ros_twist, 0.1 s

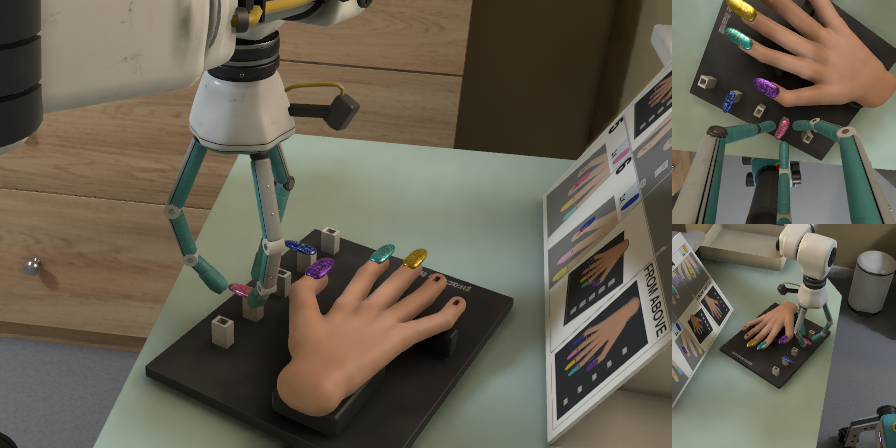R 476 -101 53, 0 0 -100, -55 -84 0, 30, tips 0 -21 200, 19 11 200, -18 11 200. Camera 513 -759 509, 6 86 -51, 100 -4 4

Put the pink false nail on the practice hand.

twist: {linear: {x: 0.001, y: -0.002, z: -0.012}, angular: {x: 0.00, y: 0.00, z: 0.00}}
gripper: {position: 0.030}
thumb: {thumb_x: 0.000, thumb_y: 0.000, thumb_z: 0.000}
index: {index_x: 0.000, index_y: 0.000, index_z: 0.000}
middle: {middle_x: 0.000, middle_y: 0.000, middle_z: 0.000}
